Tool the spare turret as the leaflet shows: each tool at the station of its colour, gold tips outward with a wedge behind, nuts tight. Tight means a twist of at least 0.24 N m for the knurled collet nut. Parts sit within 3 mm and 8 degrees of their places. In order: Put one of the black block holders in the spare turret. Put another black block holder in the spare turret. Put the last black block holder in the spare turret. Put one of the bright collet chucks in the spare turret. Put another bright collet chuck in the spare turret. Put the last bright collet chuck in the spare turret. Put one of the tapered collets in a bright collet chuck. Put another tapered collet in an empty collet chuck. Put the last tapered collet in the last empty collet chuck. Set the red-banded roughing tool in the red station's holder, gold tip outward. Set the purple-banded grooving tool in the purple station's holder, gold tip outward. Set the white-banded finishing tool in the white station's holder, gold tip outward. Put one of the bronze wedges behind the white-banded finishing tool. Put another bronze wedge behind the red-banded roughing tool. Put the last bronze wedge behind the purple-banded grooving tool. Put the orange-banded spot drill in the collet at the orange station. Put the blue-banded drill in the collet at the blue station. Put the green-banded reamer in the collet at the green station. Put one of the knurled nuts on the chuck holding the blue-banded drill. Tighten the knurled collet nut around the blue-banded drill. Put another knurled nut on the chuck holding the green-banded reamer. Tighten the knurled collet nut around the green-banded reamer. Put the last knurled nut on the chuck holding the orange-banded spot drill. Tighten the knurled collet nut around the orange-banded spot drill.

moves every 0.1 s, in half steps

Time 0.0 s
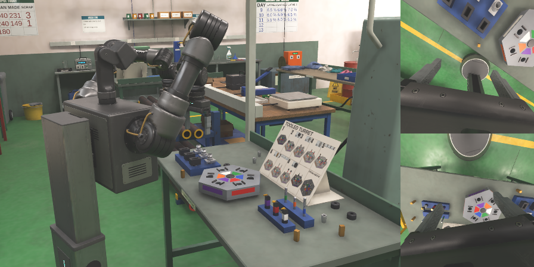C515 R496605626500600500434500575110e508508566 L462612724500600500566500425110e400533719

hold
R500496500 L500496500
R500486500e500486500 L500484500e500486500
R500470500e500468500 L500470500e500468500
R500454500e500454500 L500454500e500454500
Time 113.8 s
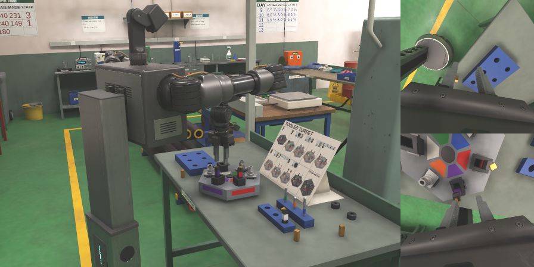C515 R523648650499600501573501432040e571555621 L444635749500600500570500572040e389547762

R579508404500520500500e558500386
R579512404500520500500e550504380
R576516405498518499500
R576514405498518499500
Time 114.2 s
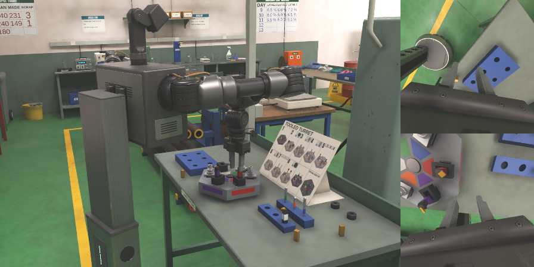C515 R536650634499600501565501424040e581555597 L445635749500600500570500572040e389547762

R576514405498520499500
R576514405500520500500
R577516403500520500500e506508352
R576514405500518500500e494504358
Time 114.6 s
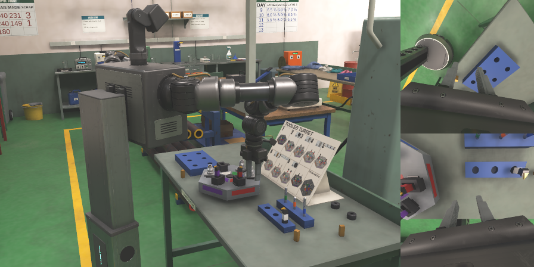C515 R553653613499600501553501415040e585557568 L445635749500600500570500572040e389547762

R576514405498518499500e486504363
R575514408500518500500e476506370
R576516406498520499500e468504377
R571522413501518498500e468508394
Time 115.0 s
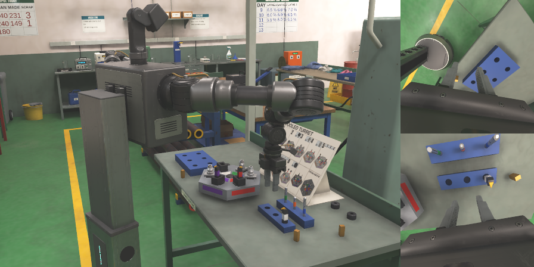C515 R566656597499600500544501410040e581558542 L445635749500600500570500572040e389547762

R560528428501516498500
R541536450498510499500
R522538475498506499500
R507528494
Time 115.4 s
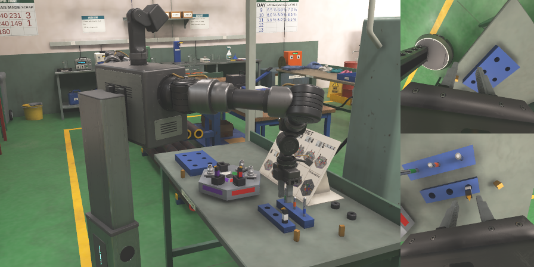C515 R577662583499600500535500406040e577561532 L445635749500600500570500572040e389547762

hold
hold
R498500499
hold
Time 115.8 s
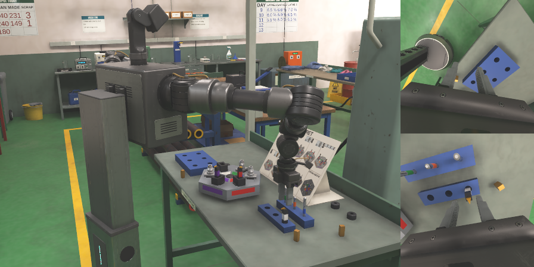C515 R577664583500600500535500406040e577562532 L445635749500600500570500572040e389547762

R500502500
R501514498
R502528496
R500542496
